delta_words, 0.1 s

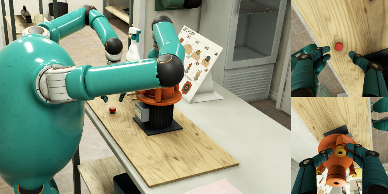R 72 578 1401, 1 98 18, -100 2 -8, 34, tips 0 -26 145, 12 25 147, -12 25 147. L -113 729 1570, -1 100 1, 100 1 -1, 46, tips 0 32 145, 12 -31 147, -12 -31 147. Base. Camera 813, 2 42 91, 100 -4 0

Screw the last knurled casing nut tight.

R left 1 up 1 away 1 ccw 27 tipright 6 open 1t500500500i500500500m500499500 L right 0 open 1t500500500i500499500m500500500
